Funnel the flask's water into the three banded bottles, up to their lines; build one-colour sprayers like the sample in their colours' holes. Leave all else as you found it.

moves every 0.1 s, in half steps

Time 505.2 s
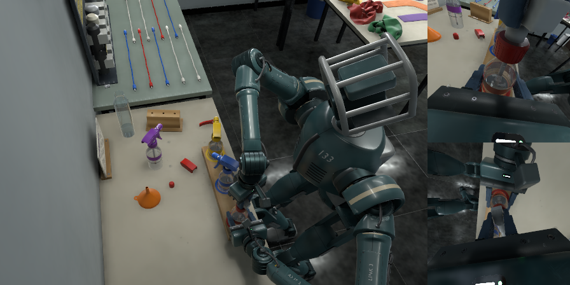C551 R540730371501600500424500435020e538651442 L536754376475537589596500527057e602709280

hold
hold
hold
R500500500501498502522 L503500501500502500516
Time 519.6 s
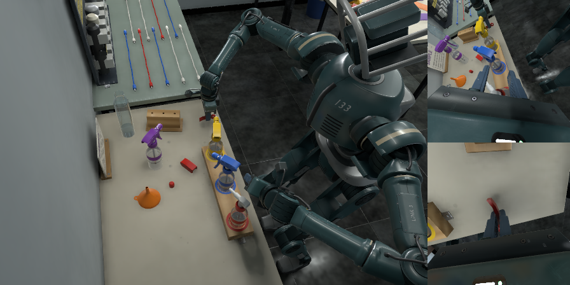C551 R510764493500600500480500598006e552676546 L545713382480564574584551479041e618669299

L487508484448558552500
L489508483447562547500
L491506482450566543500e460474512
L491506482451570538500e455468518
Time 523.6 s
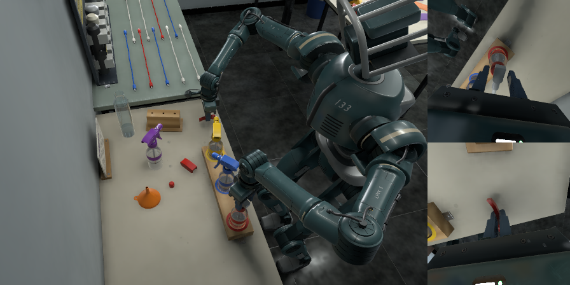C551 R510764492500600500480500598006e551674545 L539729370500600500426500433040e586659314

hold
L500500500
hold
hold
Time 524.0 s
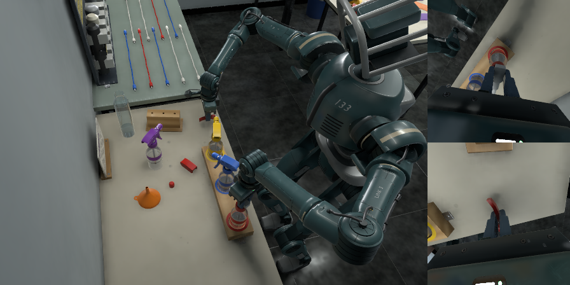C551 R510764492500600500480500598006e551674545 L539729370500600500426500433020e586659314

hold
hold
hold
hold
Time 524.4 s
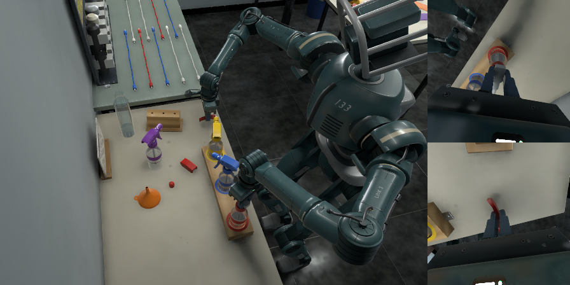C551 R510764492500600500480500598006e551674545 L539729370500600500426500433020e586659314

hold
hold
hold
hold
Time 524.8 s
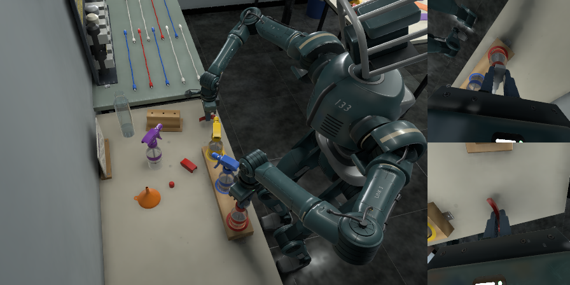C551 R510764492500600500480500598006e551674545 L539729370500600500426500433020e586659314

hold
hold
hold
hold
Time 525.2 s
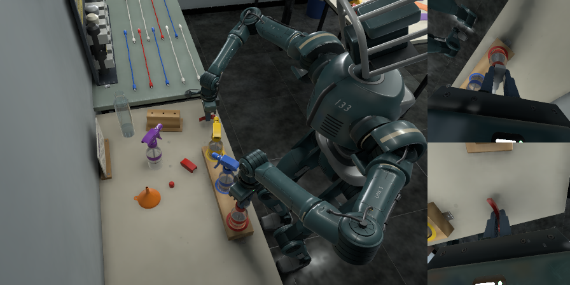C551 R510764492500600500480500598006e551674545 L539729370500600500426500433020e586659314

hold
hold
hold
hold
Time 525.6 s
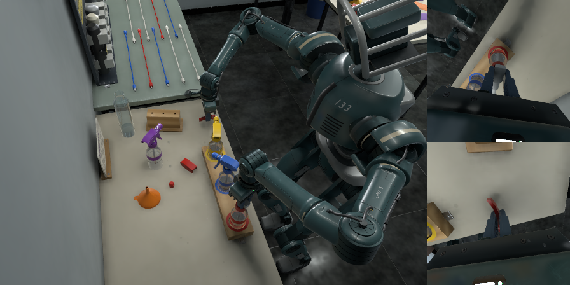C551 R510764492500600500480500598006e551674545 L539729370500600500426500433020e586659314

hold
hold
hold
hold
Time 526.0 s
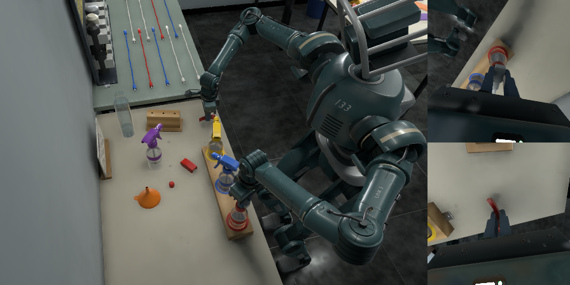C551 R510764492500600500480500598006e551674545 L539729370500600500426500433020e586659314

hold
hold
hold
hold
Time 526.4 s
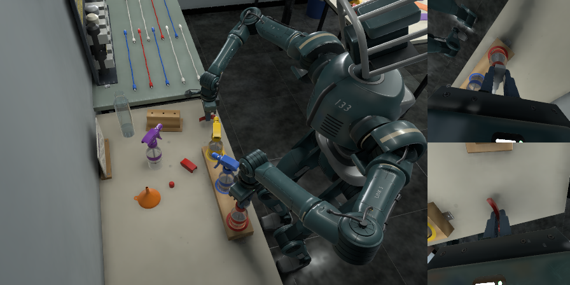C551 R510764492500600500480500598006e551674545 L539729370500600500426500433020e586659314

hold
hold
hold
hold
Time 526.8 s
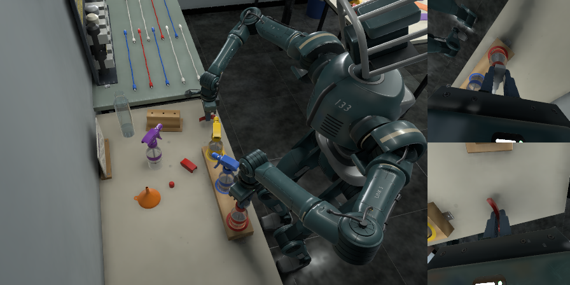C551 R510764492500600500480500598006e551674545 L539729370500600500426500433020e586659314

hold
hold
hold
hold
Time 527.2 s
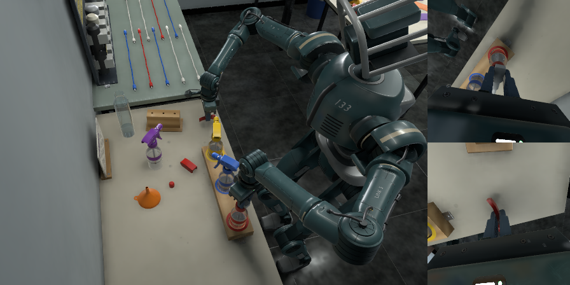C551 R510764492500600500480500598006e551674545 L539729370500600500426500433020e586659314

hold
hold
hold
hold
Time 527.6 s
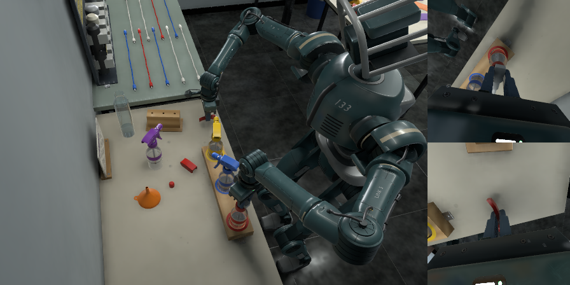C551 R510764492500600500480500598006e551674545 L539729370500600500426500433020e586659314

hold
hold
R508486494501506497500 L499502498500516500500
R519466489502512492500 L499502498500532500500
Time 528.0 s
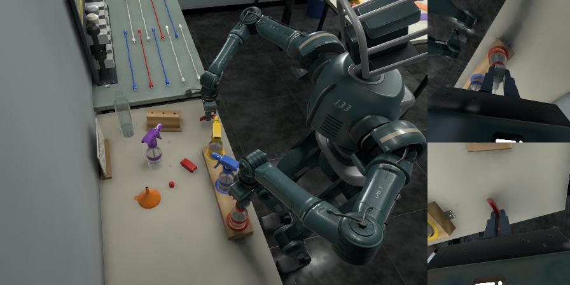C551 R511762492502600501483500598006e551674546 L539729370501600500421500439020e586659314

R536438478503524483500 L498502497498538501500
R551414468505534475500 L498502497500536500500
R561398462507540471500 L498502497500522500500
R564392459506544469500 L499502498
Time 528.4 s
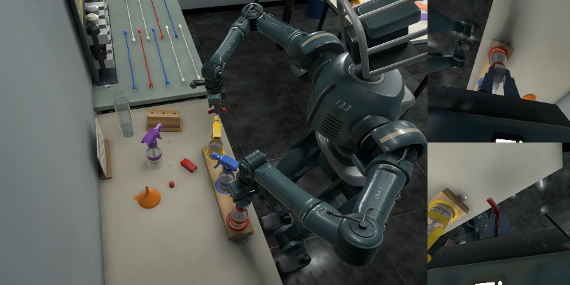C551 R522743485519598502507496600006e551671546 L539729369501600500410501456020e586660314

R565390457506544469500
R565390457506544469500 L498502501498500501500
R567392456507542467500
R568398454509542463500
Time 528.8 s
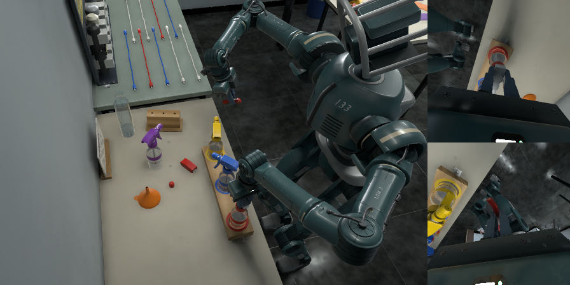C551 R537720477541591498536486592006e550666545 L539729370501600500410500456020e586660314

R573412454510538457500e483476482
R578426455513534451500
R581442456518528440500
R581454456520522433500
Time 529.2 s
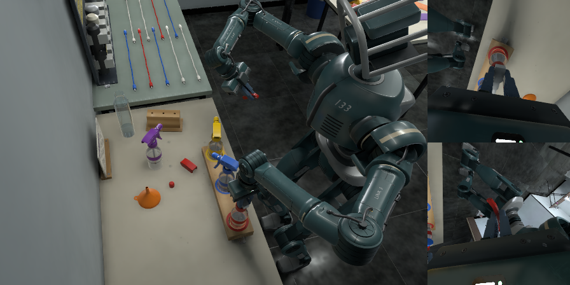C551 R551706469566575495547464581006e546663540 L539729370501600500410500456020e586660314

R578458458525518433500
R571452462529514432500e467504462
R559446466532510433500
R548440468536506435500
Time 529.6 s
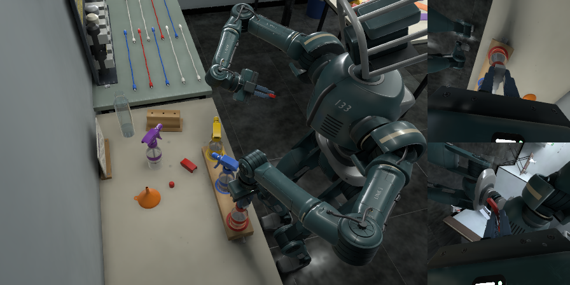C551 R568694460596529500523425562006e538664532 L539729370501600500410500456020e586660314

R538438470539502436500
R526436471540498437500e473508460
R514434471543492438500
R504436471543488438500
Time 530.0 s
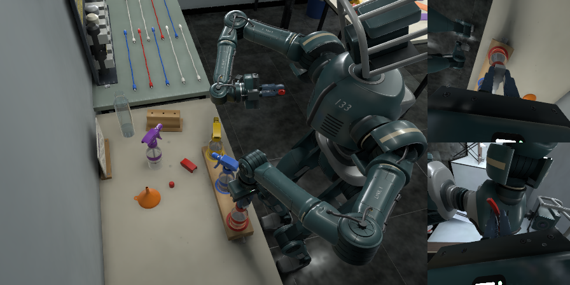C551 R573680454598483505482408534006e532666523 L539729370501600500410500456020e586660314

R494440470543484438500
R484442470543480438500e479514454 Le502500499
R475446466542476441500e481516453
R467452465540472442500e487540463
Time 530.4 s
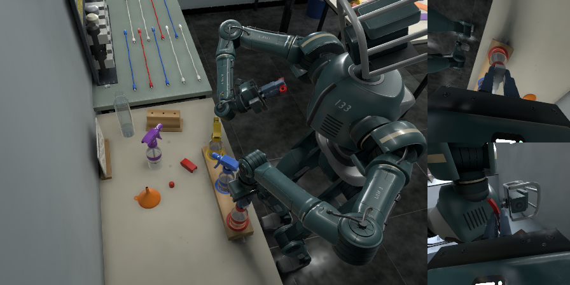C551 R569668447580440508440420498006e528670513 L539729370501600500410500456020e586660314

R458460463539468440500e496570476
R454470463534466443500e502580482
R470484477522478464500e505554489
R489494491508492487500e503522498
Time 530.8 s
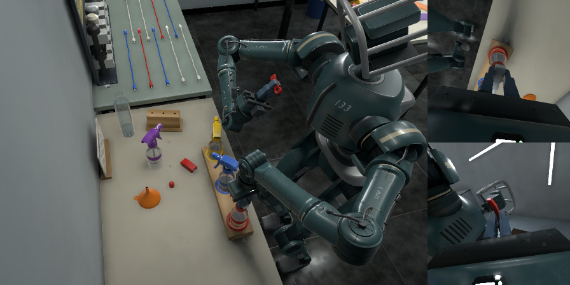C551 R562663441555417506421446471006e528684509 L539729370501600500410500456020e586660314

Re500500500
hold
L499502498
hold
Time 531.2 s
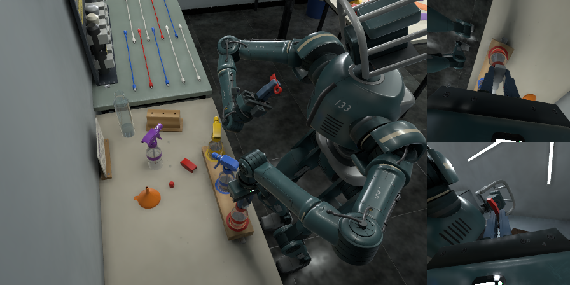C551 R562663441555417506421446470006e528684509 L539729369501600500410500456020e586660314

R496500498502496496500e502510499
R477496479513482477500e507544493
R454494461524468453500e512570482
R442500452526458442500e516576477
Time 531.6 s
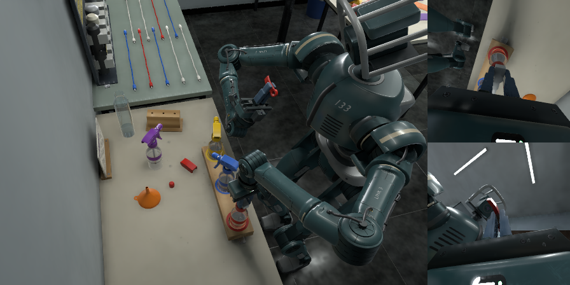C551 R557662437540408504418463456006e529692507 L539729369501600500410500456020e586660314

R437508448525454440500e513558472
R437520446522452440500e513550469
R441532443518452437500e520556472
R444544441515452437500
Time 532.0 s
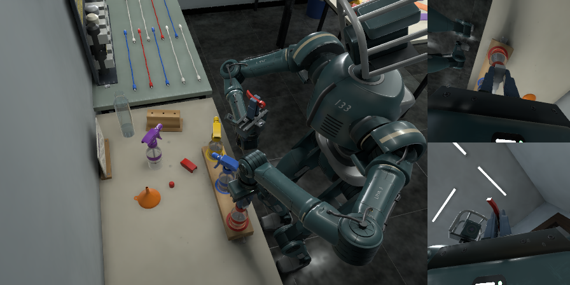C551 R542667424491401493437511423006e533704501 L539729369500600500410500456020e586660314

R447554439511452437500
R453564437507454435500
R461574437504454435500e520540469
R469584439501456432500e523538470
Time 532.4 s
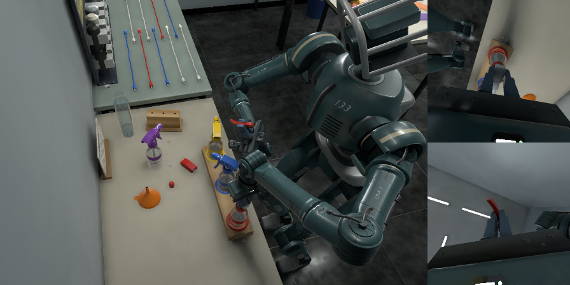C551 R533681410451415478479536409006e537714494 L539729369500600500410500456020e586660314

R476592439498460432500e527540472
R489600440495462431500e533544473
R498606443494464430500e538546477
R511612445493468428500e543546478
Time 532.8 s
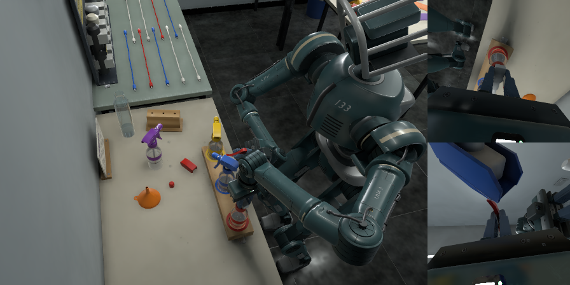C551 R531703397423448463524531408006e544723488 L539729369500600500410500456020e586660314

R520614448490472427500e546544479
R526614456491480429500e548544482
R525608469497490430500e548540485
R509584499509508441500e539530493
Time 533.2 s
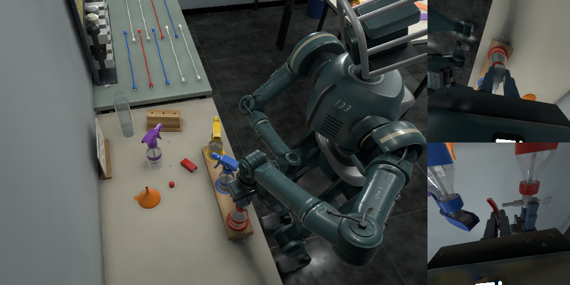C551 R536727389411490455545508411006e554732484 L539729369500600500410500456020e586660314

R487558521520518458500e525516498
R465532504512508482500
R453514476498494501500
R464504476496492508500
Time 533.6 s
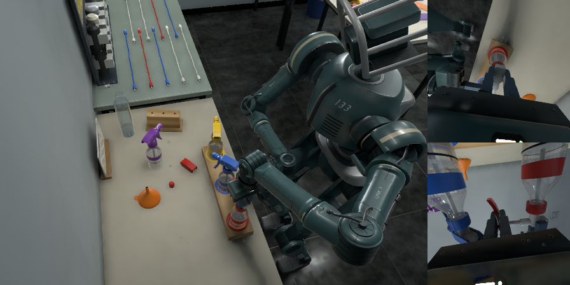C551 R529733388410501457543509410006e556733484 L539729369500600500410500456020e586660314

hold
hold
hold
hold
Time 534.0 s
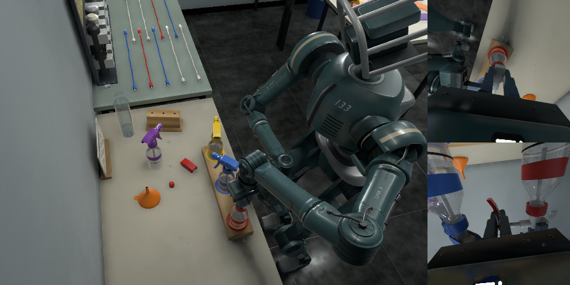C551 R529733388410500457543509410006e555733484 L539729369500600500410500456020e586660314

hold
hold
hold
hold
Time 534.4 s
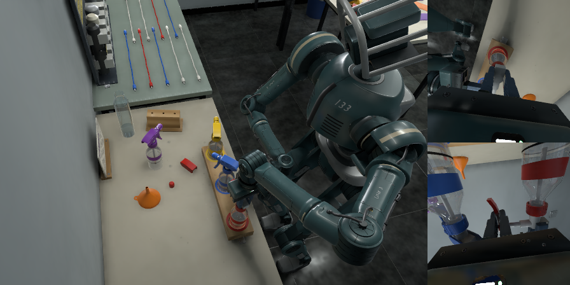C551 R528733388410500457543509410006e555733484 L539729369500600500410500456020e586660314

hold
hold
hold
hold
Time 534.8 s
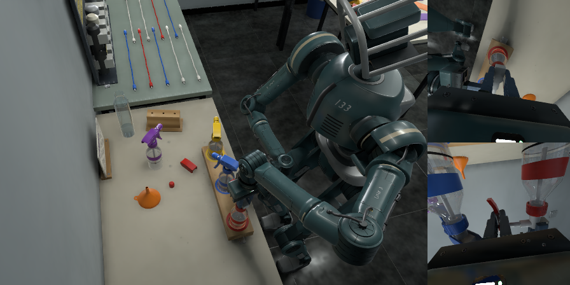C551 R528733388410500457543509410006e555733484 L539729369500600500410500456020e586660314

hold
hold
hold
R499500498
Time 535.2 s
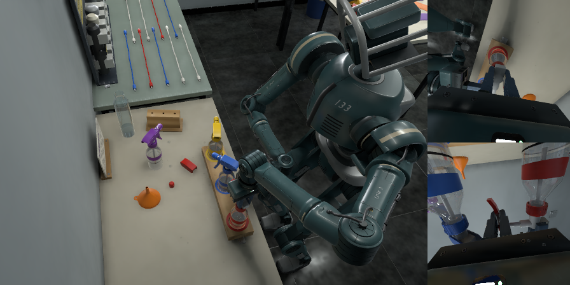C551 R528733388410500457543509410006e555733484 L539729369500600500410500456020e586660314

R498500494501500497500
R499498491502500496500
R499496488502502496500
R502496484503502498500e497498481
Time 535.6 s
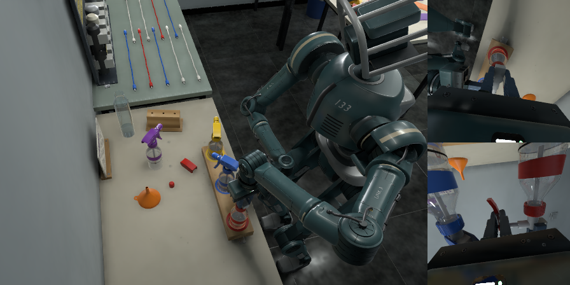C551 R528732386410503457543509410006e555733482 L539729369500600500410500456020e586660314

R505500482e498498479
R507500481e502500482
R509500482e507502481
R511500481e507502481
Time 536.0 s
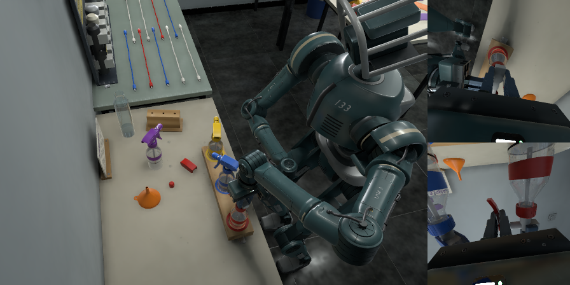C551 R530732382410504457543510410006e556733477 L539729369500600500410500456020e586660314

R509500482
R506500487
R504500492
R502500496
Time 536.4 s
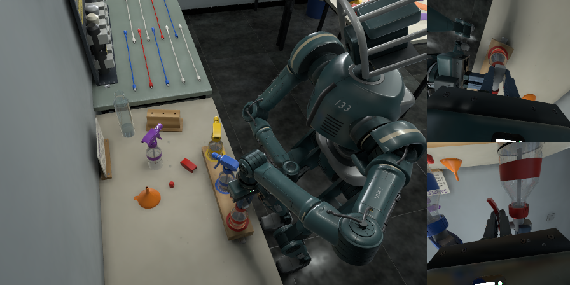C551 R531732379410504457543510410006e557733474 L539729369500600500410500456020e586660314

hold
hold
hold
hold
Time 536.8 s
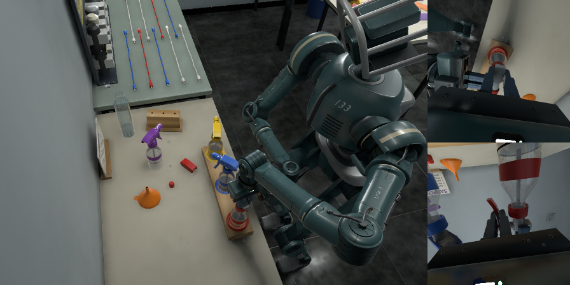C551 R531732379410504457543510410006e557733474 L539729369500600500410500456020e586660314

R501500497 L498502501
R502500496500498500500 L498502504501500502500
R504500492503496501500 L497502507504500502500
R507500486506494501500 L493502512505500504500
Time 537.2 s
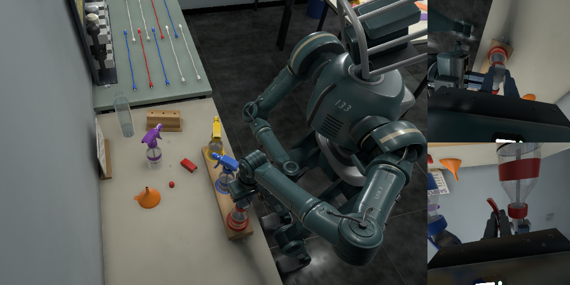C551 R531732379410504457543511410006e557733474 L539729369500600500410500456020e586660314

R509500482507492503500 L491502516
R512500478507490503500 L491502518508502504500
L491502518
hold
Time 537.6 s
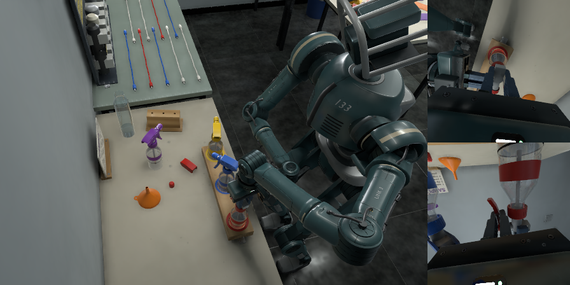C551 R531732379410504456544513411006e557733474 L538729369501600500410501455020e586660314

hold
R511498483503492501500 L494502516
R508498487500494500500 L496502512505502504500
R507498493497498499500 L497502507502502503500
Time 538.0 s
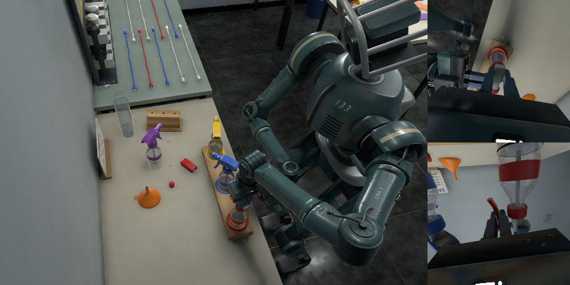C551 R531732379410504456544512411006e557733474 L538729369500600500410500455020e586660314

R503500498497500499500 L499502503501502502500
R500500500496502498500e498498497 L502502499500502500500
R499500503 L502502496
R498500504497502499500 L502502496497500499500
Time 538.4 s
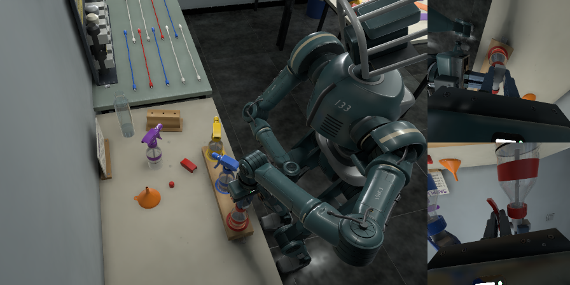C551 R532732379410504457543510410006e557733474 L539729369500600500410500457020e586660314

hold
R498500504499502498500 L501502494
hold
hold
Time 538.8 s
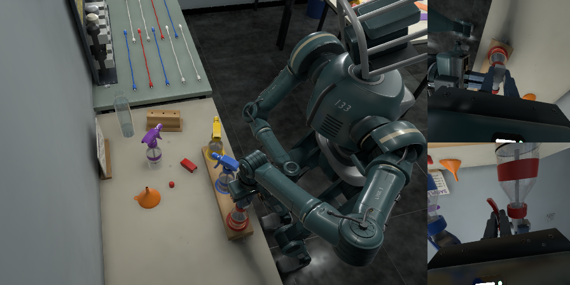C551 R532732379410504457543510410006e557733474 L539729369500600500410500457020e586660314

hold
hold
hold
hold
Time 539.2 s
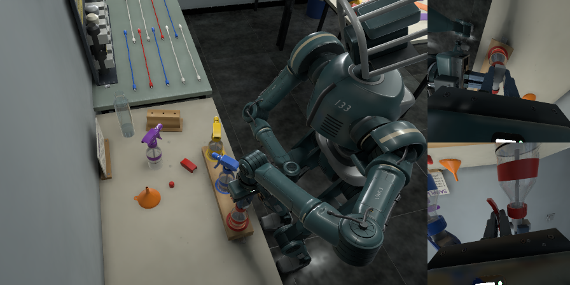C551 R532732379410504457543510410006e557733474 L539729369500600500410500457020e586660314

hold
hold
hold
hold
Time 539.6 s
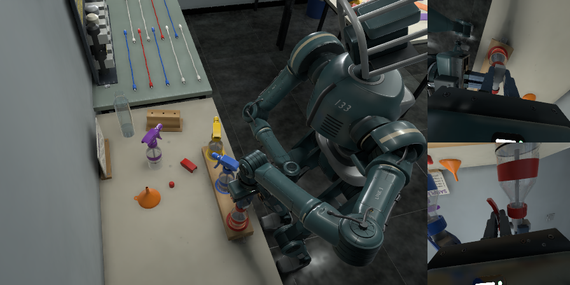C551 R532732379410504457543510410006e557733474 L539729369500600500410500457020e586660314

hold
hold
hold
hold
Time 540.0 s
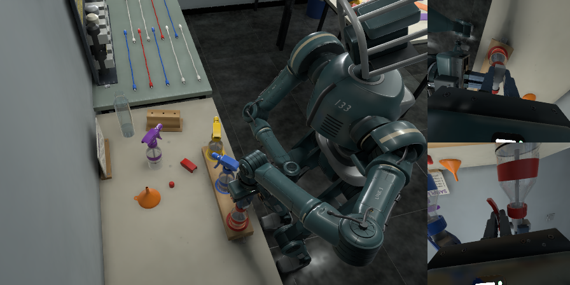C551 R532732379410504457543510410006e557733474 L539729369500600500410500457020e586660314

hold
hold
hold
hold
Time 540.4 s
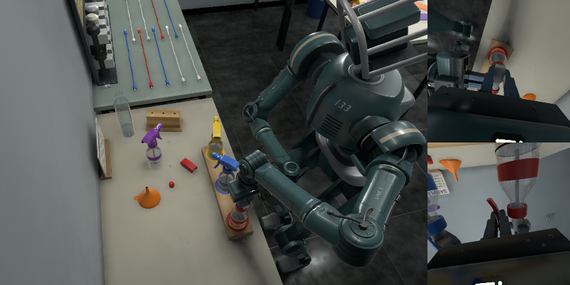C551 R532732379410504457543510410006e557733474 L539729369500600500410500457020e586660314

hold
hold
hold
hold
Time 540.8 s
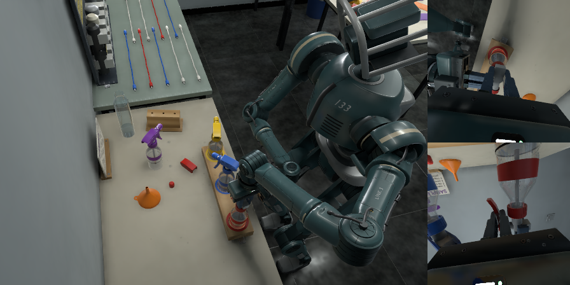C551 R532732379410504457543510410006e557733474 L539729369500600500410500457020e586660314

hold
hold
hold
hold
